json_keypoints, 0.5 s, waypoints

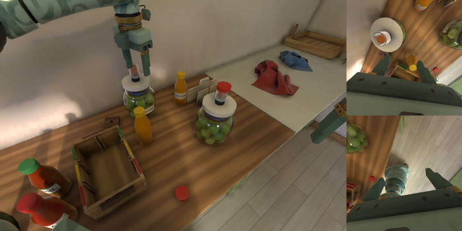R 425 -234 278, 0 0 -100, 0 -100 0, 110. L 557 294 266, 1 0 -100, -30 -96 -1, 70. Base. Head 20 46. Camera 167 28 512, 65 24 -72, 34 -94 0
{"right": {"points": [424.8, -233.6, 398.0, 424.6, -168.6, 278.0, 424.6, -298.6, 278.0]}, "left": {"points": [555.8, 293.2, 385.8, 543.5, 250.6, 265.5, 570.2, 336.9, 266.1]}, "base": [0.0, 0.0, 0.000], "head": [0.350, 0.799]}

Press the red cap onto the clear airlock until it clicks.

{"right": {"points": [425.0, -233.6, 397.9, 424.9, -168.6, 277.9, 424.9, -298.6, 277.9]}, "left": {"points": [430.4, 165.9, 314.0, 417.4, 122.6, 194.1, 444.1, 209.0, 194.0]}, "base": [0.0, -0.1, 0.000]}
